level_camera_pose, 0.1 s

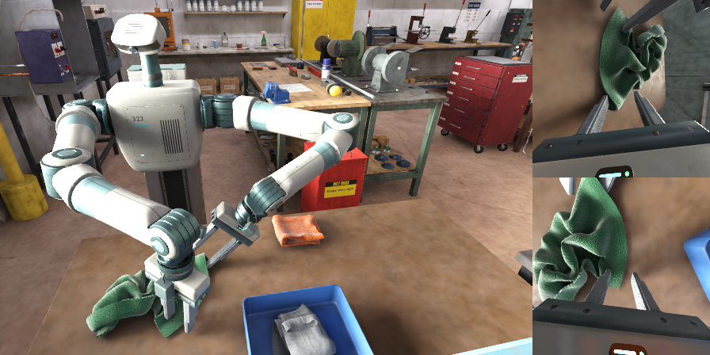R -192 615 460, -11 99 7, 86 13 -49, 47. L -177 601 639, -70 70 -10, -70 -71 -11, 60. Base. Camera 1499, 0 49 87, 100 0 0
R452654365489599507586513451047 L456650410430570490430429489060 B500500500

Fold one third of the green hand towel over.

R452656365489599507586513451047 L452650409430571490430429489060
